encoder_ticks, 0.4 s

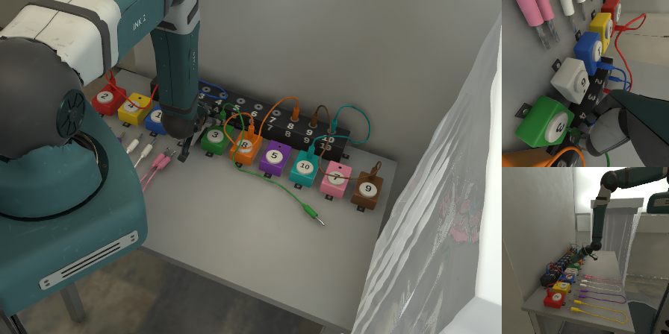R joints -36 89 88 -54 -73, 548 324 788, 81 -12 -57, 6 99 -12, 1, tips 18 35 124, 16 57 125, 7 45 63. Torso joints 831. Base. Camera -12 -411 1653, 46 48 -75, 79 -60 9
1635,3058,3045,1429,1217,1,18,35,124,16,57,125,7,45,63,831,0,0,2048

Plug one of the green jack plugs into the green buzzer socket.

1642,3012,3081,1454,1314,7,18,31,124,15,61,125,7,45,63,831,0,0,2048
